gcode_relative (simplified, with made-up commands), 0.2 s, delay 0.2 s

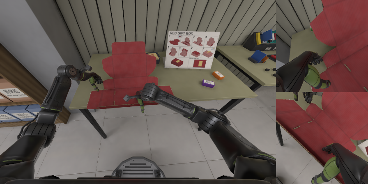R 457 -13 803, -10 -3 -99, 96 26 -11, 96, tips 16 -8 123, 21 105 125, 3 111 124, -12 107 121, -28 103 103. L 590 273 839, -9 -35 -93, -100 1 9, 69, tips 15 -5 125, 20 -89 125, 4 -89 125, -12 -90 122, -28 -91 108. Base. Head 0 49. Camera 97 1 1333, 66 0 -75, 0 -100 0

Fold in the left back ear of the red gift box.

T1 G91 G1 X0.0 Y-0.6 Z0.0 A0.0 B0.0 C0.0 S87.8
T1 M100 (middle) 0.2 -3.7 0.5
T2 G91 G1 X-0.5 Y-3.6 Z-0.9 A0.0 B0.0 C0.0 S69.8
T2 M100 (thumb) 0.3 1.2 0.0
M100 (base) 0.0 0.0 -0.1
